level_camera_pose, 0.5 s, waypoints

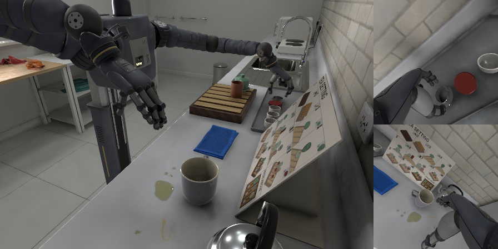R -108 240 480, 0 100 0, 92 0 -40, 96, tips 15 -12 123, 21 106 124, 4 106 125, -13 107 122, -28 104 102. L 462 409 1077, 0 100 0, -91 0 42, 58, tips 15 -10 125, 24 -83 126, 6 -83 125, -10 -40 66, -21 -39 60. Base. Camera 1364, 0 48 88, 100 0 0
R473560370500600500592500460096t500500500i500500500m500500500r500500500l500500500 L615602519500600500409500542058t500500500i500500500m500500500r500500500l500500500 B500500500

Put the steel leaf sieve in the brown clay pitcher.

L615608519499600500409499542030t501488499i500508499m500508499r500500498l500500498
